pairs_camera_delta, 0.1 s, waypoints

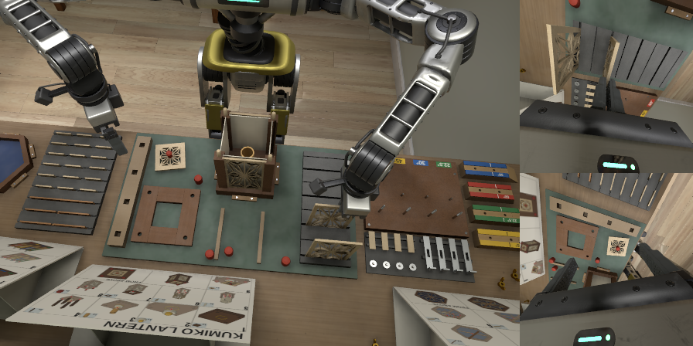R -325 -98 783, -3 45 89, -43 -81 39, 110. L 192 76 804, -2 45 89, 8 -89 45, 4. Base. Camera 1746, 3 -45 -89

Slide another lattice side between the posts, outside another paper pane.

R: position x=+0 y=+0 z=+0 rotation rx=+0.2 ry=+0.3 rz=+0.1 | L: position x=+0 y=-3 z=-5 grip=-4 | base forward=+0 left=+0 turn_left=+0.0
